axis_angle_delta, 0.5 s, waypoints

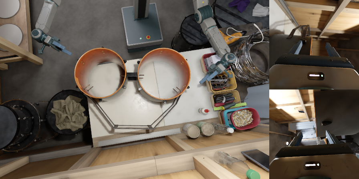R 570 -623 279, 61 79 0, 0 0 -100, 84. L 899 213 268, 53 -85 0, 0 0 100, 85. Camera 1004 -254 1182, -13 2 -99, 16 99 0

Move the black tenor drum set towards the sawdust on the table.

right position: 0.0 0.0 -6.9
left position: 0.0 0.0 -6.9
